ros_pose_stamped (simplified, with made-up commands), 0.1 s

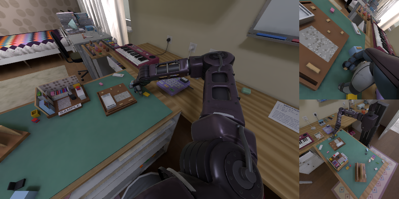R 527 -289 41, -1 0 -100, 99 -16 -1, 40, tips 12 13 104, 20 65 105, 5 65 105, -8 34 55, -18 33 50. Base. Head -38 46. Camera 116 -59 460, 54 -42 -72, -62 -79 0
pose: {position: {x: 0.5274, y: -0.2893, z: 0.0408}, orientation: {x: -0.761, y: -0.648, z: 0.003, w: 0.001}}
gripper: {position: 0.0395}
thumb: {thumb_x: 0.0122, thumb_y: 0.0132, thumb_z: 0.1042}
index: {index_x: 0.0200, index_y: 0.0653, index_z: 0.1054}
middle: {middle_x: 0.0053, middle_y: 0.0654, middle_z: 0.1050}
ring: {ring_x: -0.0082, ring_y: 0.0339, ring_z: 0.0552}
little: {little_x: -0.0179, little_y: 0.0331, little_z: 0.0500}
base: {forward: 0.0000, left: 0.0000, turn_left: 0.000}
head: {pan: -0.665, tilt: 0.804}

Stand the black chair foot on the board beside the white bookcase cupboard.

pose: {position: {x: 0.5357, y: -0.2910, z: 0.0406}, orientation: {x: -0.761, y: -0.648, z: 0.003, w: 0.000}}
gripper: {position: 0.0396}
thumb: {thumb_x: 0.0122, thumb_y: 0.0131, thumb_z: 0.1047}
index: {index_x: 0.0204, index_y: 0.0654, index_z: 0.1058}
middle: {middle_x: 0.0061, middle_y: 0.0652, middle_z: 0.1056}
ring: {ring_x: -0.0082, ring_y: 0.0339, ring_z: 0.0553}
little: {little_x: -0.0177, little_y: 0.0332, little_z: 0.0501}
